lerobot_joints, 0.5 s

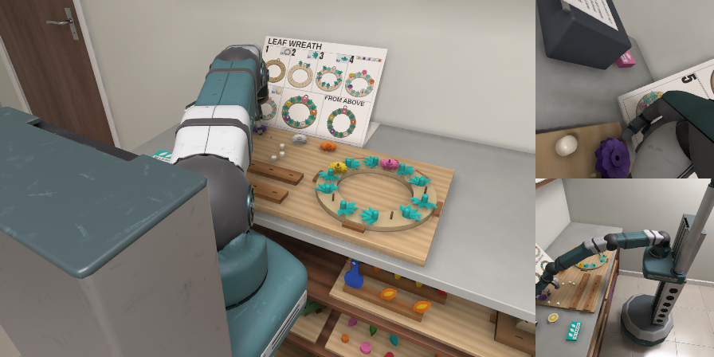R joints -29 77 38 27 -12, 745 395 39, 8 -10 -99, 78 63 0, 37, tips 15 11 124, 16 82 125, 6 44 74. Torso joints 642. Base. Camera -195 -259 595, 69 46 -56, 54 -84 -3
{"j1.pos": -29.4, "j2.pos": 77.3, "j3.pos": 37.7, "j4.pos": 27.3, "j5.pos": -11.7, "grip.pos": 39, "thumb_x.pos": 15.2, "thumb_y.pos": 10.9, "thumb_z.pos": 124.2, "index_x.pos": 15.5, "index_y.pos": 82.5, "index_z.pos": 125.4, "middle_x.pos": 6.4, "middle_y.pos": 43.9, "middle_z.pos": 73.8, "t1.pos": 641.8, "forward.pos": 0.0, "left.pos": 0.0, "turn_left.pos": 0.0}

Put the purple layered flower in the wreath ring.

{"j1.pos": -29.4, "j2.pos": 77.8, "j3.pos": 37.4, "j4.pos": 27.2, "j5.pos": -11.7, "grip.pos": 32, "thumb_x.pos": 15.2, "thumb_y.pos": 14.9, "thumb_z.pos": 124.2, "index_x.pos": 15.4, "index_y.pos": 77.4, "index_z.pos": 125.4, "middle_x.pos": 6.4, "middle_y.pos": 43.9, "middle_z.pos": 73.7, "t1.pos": 641.8, "forward.pos": 0.0, "left.pos": 0.0, "turn_left.pos": 0.0}
